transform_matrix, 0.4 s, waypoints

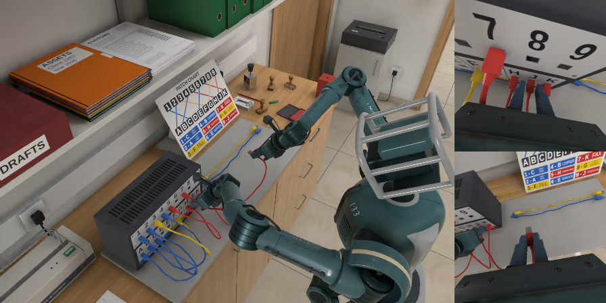R 490 -187 211, 66 -12 -75, -18 -98 0, 14. L 639 6 84, 64 -9 -77, -16 -99 -1, 22. Base. Camera 161 817 1150, 30 -69 -66, -92 -40 0
right matrix: 0.734 -0.175 0.656 0.490 -0.128 -0.984 -0.120 -0.187 0.666 0.004 -0.746 0.211; gripper: 0.014
left matrix: 0.755 -0.157 0.636 0.639 -0.126 -0.988 -0.094 0.006 0.643 -0.009 -0.766 0.084; gripper: 0.022
base: 0.000 0.000 0.000

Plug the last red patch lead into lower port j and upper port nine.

right matrix: 0.734 -0.175 0.656 0.494 -0.128 -0.985 -0.120 -0.180 0.666 0.004 -0.746 0.211; gripper: 0.000
left matrix: 0.756 -0.160 0.635 0.563 -0.127 -0.987 -0.097 0.020 0.642 -0.008 -0.767 0.165
